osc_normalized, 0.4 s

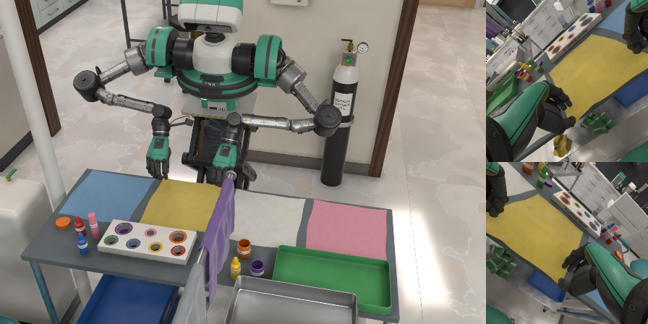R 369 -114 36, 1 3 -100, 100 9 1, 21, tips 15 29 124, 21 65 125, 4 65 125, -13 65 122, -27 67 109. L 367 88 35, 1 -3 -100, -100 9 -1, 20, tips 15 -29 124, 21 -64 125, 4 -65 125, -13 -65 122, -28 -67 110. Base. Camera 1694 427 1115, -79 -15 -59, -19 98 1

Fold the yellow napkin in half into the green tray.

[0.280, 0.003, 0.036, 0.000, 0.000, 0.000, 0.32, -0.001, -0.033, 0.000, 0.001, 0.035, 0.000, 0.000, 0.036, 0.000, 0.000, 0.040, 0.000, 0.000, 0.039, 0.000, 0.284, -0.003, 0.037, -0.003, -0.003, 0.000, 0.30, -0.001, 0.033, 0.000, 0.000, -0.033, 0.000, 0.000, -0.039, 0.000, 0.000, -0.038, 0.000, -0.001, -0.038, 0.000, 0.000, 0.000, 0.000]
